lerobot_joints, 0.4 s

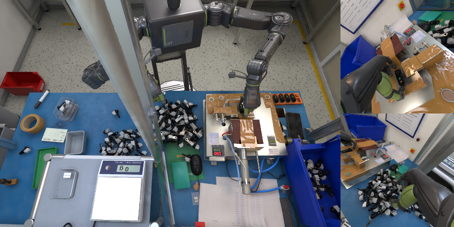R joints 69 51 -36 126 76 -95 61, 422 -158 244, -4 31 -95, 99 14 0, 34, tips 15 13 125, 15 80 126, 7 44 74, -10 40 66, -21 39 60. L joints 100 57 -98 107 72 -60 42, 531 229 132, -1 1 -100, -97 24 1, 41, tips 15 -8 117, 15 -85 117, 7 -43 74, -10 -40 66, -22 -39 59. Torso joints 445. Base. Camera 865 -196 1014, -41 7 -91, 23 97 -3
{"right_j1.pos": 69.0, "right_j2.pos": 51.2, "right_j3.pos": -35.9, "right_j4.pos": 126.1, "right_j5.pos": 75.9, "right_j6.pos": -94.7, "right_j7.pos": 60.6, "right_grip.pos": 36, "right_thumb_x.pos": 15.0, "right_thumb_y.pos": 13.0, "right_thumb_z.pos": 124.6, "right_index_x.pos": 15.2, "right_index_y.pos": 80.2, "right_index_z.pos": 125.6, "right_middle_x.pos": 6.6, "right_middle_y.pos": 44.0, "right_middle_z.pos": 74.0, "right_ring_x.pos": -10.2, "right_ring_y.pos": 40.3, "right_ring_z.pos": 65.7, "right_little_x.pos": -21.1, "right_little_y.pos": 39.2, "right_little_z.pos": 59.7, "left_j1.pos": 100.0, "left_j2.pos": 57.3, "left_j3.pos": -97.9, "left_j4.pos": 106.7, "left_j5.pos": 71.8, "left_j6.pos": -60.1, "left_j7.pos": 41.7, "left_grip.pos": 42, "left_thumb_x.pos": 15.2, "left_thumb_y.pos": -8.4, "left_thumb_z.pos": 116.5, "left_index_x.pos": 14.9, "left_index_y.pos": -84.8, "left_index_z.pos": 117.3, "left_middle_x.pos": 6.6, "left_middle_y.pos": -43.3, "left_middle_z.pos": 73.8, "left_ring_x.pos": -10.0, "left_ring_y.pos": -40.5, "left_ring_z.pos": 66.1, "left_little_x.pos": -21.8, "left_little_y.pos": -38.9, "left_little_z.pos": 59.3, "t1.pos": 444.5, "forward.pos": 0.0, "left.pos": 0.0, "turn_left.pos": 0.0}

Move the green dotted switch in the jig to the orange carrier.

{"right_j1.pos": 68.3, "right_j2.pos": 53.1, "right_j3.pos": -34.7, "right_j4.pos": 125.8, "right_j5.pos": 77.0, "right_j6.pos": -94.2, "right_j7.pos": 58.2, "right_grip.pos": 35, "right_thumb_x.pos": 15.0, "right_thumb_y.pos": 13.0, "right_thumb_z.pos": 124.7, "right_index_x.pos": 15.3, "right_index_y.pos": 80.1, "right_index_z.pos": 125.6, "right_middle_x.pos": 6.6, "right_middle_y.pos": 44.0, "right_middle_z.pos": 73.9, "right_ring_x.pos": -10.3, "right_ring_y.pos": 40.2, "right_ring_z.pos": 65.7, "right_little_x.pos": -20.7, "right_little_y.pos": 39.2, "right_little_z.pos": 59.8, "left_j1.pos": 99.7, "left_j2.pos": 57.0, "left_j3.pos": -98.2, "left_j4.pos": 106.4, "left_j5.pos": 72.2, "left_j6.pos": -60.2, "left_j7.pos": 41.4, "left_grip.pos": 42, "left_thumb_x.pos": 15.4, "left_thumb_y.pos": -9.1, "left_thumb_z.pos": 116.6, "left_index_x.pos": 15.8, "left_index_y.pos": -85.6, "left_index_z.pos": 118.2, "left_middle_x.pos": 6.6, "left_middle_y.pos": -43.3, "left_middle_z.pos": 73.8, "left_ring_x.pos": -10.0, "left_ring_y.pos": -40.7, "left_ring_z.pos": 65.9, "left_little_x.pos": -21.5, "left_little_y.pos": -38.9, "left_little_z.pos": 59.3, "t1.pos": 444.4, "forward.pos": -0.1, "left.pos": -0.2, "turn_left.pos": 0.0}
